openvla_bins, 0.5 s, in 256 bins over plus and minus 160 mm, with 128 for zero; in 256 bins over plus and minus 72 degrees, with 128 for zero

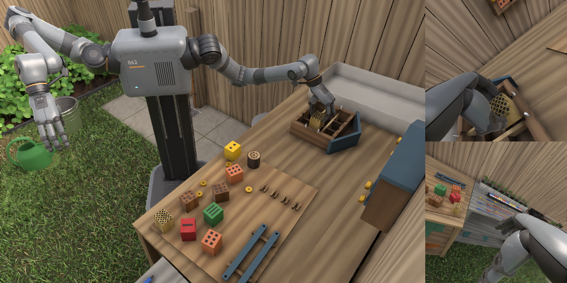R -484 -25 974, 6 73 68, 37 62 -69, 96, tips 17 -13 122, 29 106 123, 6 107 125, -18 107 121. L 450 -111 1284, 3 73 68, -73 -45 51, 40, tips 17 -19 124, 26 -76 124, 6 -76 124, -14 -43 56. Base. Camera 946, -5 -73 -68

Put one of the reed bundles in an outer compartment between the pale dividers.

128 128 128 128 128 128 255 128 128 128 128 128 128 128 128 128 128 128 128 129 134 134 128 128 128 69 128 128 128 128 128 128 128 128 128 128 128 128 128 128 128
